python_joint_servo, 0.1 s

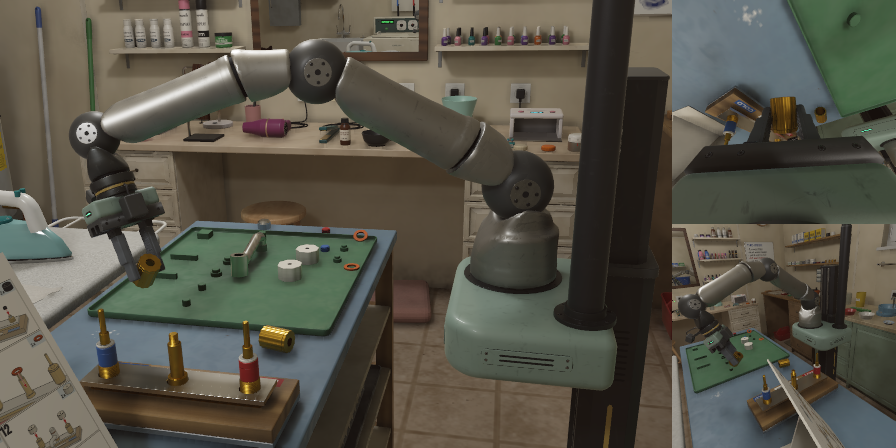R joints -14 53 7 56 14 89 45, 600 251 126, -39 21 -90, -47 -88 0, 35. Torso joints 525. Base. Camera 48 1176 538, 24 -92 -32, -97 -24 -3
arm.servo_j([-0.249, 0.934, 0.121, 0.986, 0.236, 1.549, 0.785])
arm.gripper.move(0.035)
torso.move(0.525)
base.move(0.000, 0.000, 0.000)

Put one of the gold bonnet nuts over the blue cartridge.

arm.servo_j([-0.243, 0.997, 0.160, 0.881, 0.338, 1.651, 0.889])
arm.gripper.move(0.026)
